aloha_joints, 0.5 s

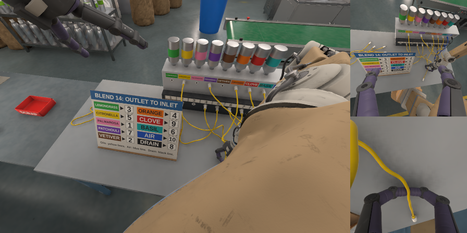R joints 33 80 -115 113 -6 -17 -76, 79 -393 8, 3 24 -97, -99 11 0, 0, tips 0 -8 127, 0 7 128. L joints 139 -10 -105 69 -36 43 -120, 365 -166 554, 11 -57 -82, -83 -51 25, 126, tips 0 75 146, 0 -74 147. Torso joints 657. Base. Head -45 52. Camera 67 -57 699, 43 -43 -79, -71 -71 0
[2.418, -0.183, -1.834, 1.212, -0.621, 0.745, -2.095, 1.00, 0.000, 0.075, 0.146, 0.000, -0.074, 0.147, 0.571, 1.399, -2.002, 1.966, -0.100, -0.301, -1.328, 0.00, 0.000, -0.008, 0.127, 0.000, 0.007, 0.128, 0.657, 0.000, 0.000, 0.000, -0.785, 0.909]

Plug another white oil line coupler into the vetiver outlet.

[2.418, -0.183, -1.834, 1.211, -0.621, 0.745, -2.095, 1.00, 0.000, 0.075, 0.146, 0.000, -0.074, 0.147, 0.559, 1.384, -2.004, 1.941, -0.083, -0.294, -1.331, 0.24, 0.000, -0.024, 0.131, 0.000, 0.024, 0.131, 0.657, 0.000, 0.000, 0.000, -0.785, 0.909]
